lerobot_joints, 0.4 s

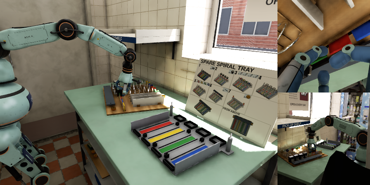R joints 22 67 48 9 70 154, 597 -214 54, -12 17 -98, -99 -2 11, 9, tips 0 0 147, 16 9 108, -17 9 108. Torso joints 313. Base. Camera 115 -1132 451, 51 78 -35, 84 -55 0
{"j1.pos": 21.7, "j2.pos": 67.5, "j3.pos": 48.2, "j4.pos": 8.6, "j5.pos": 69.8, "j6.pos": 153.7, "grip.pos": 7, "thumb_x.pos": 0.0, "thumb_y.pos": 0.1, "thumb_z.pos": 146.8, "index_x.pos": 16.5, "index_y.pos": 9.1, "index_z.pos": 108.4, "middle_x.pos": -16.7, "middle_y.pos": 9.4, "middle_z.pos": 108.2, "t1.pos": 313.3, "forward.pos": 0.0, "left.pos": 0.0, "turn_left.pos": 0.0}

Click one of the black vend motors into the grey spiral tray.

{"j1.pos": 22.0, "j2.pos": 69.0, "j3.pos": 46.9, "j4.pos": 9.2, "j5.pos": 69.8, "j6.pos": 153.6, "grip.pos": 7, "thumb_x.pos": 0.0, "thumb_y.pos": 0.1, "thumb_z.pos": 146.8, "index_x.pos": 16.6, "index_y.pos": 9.1, "index_z.pos": 108.4, "middle_x.pos": -16.2, "middle_y.pos": 9.2, "middle_z.pos": 108.5, "t1.pos": 313.2, "forward.pos": -0.2, "left.pos": 0.1, "turn_left.pos": 0.0}
